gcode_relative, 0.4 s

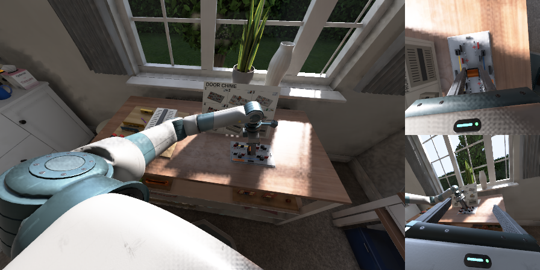R 280 -446 314, 77 63 -7, 57 -73 -38, 128. L 615 6 43, 10 -24 -96, -93 -37 0, 37. Base. Head 30 50. Camera 121 36 651, 56 32 -76, 49 -87 0

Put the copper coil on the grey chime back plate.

T1 G91 G1 X-0.4 Y0.2 Z0.2
T2 G91 G1 X-0.4 Y-0.3 Z0.3 A0.0 B0.0 C0.0 S56.7
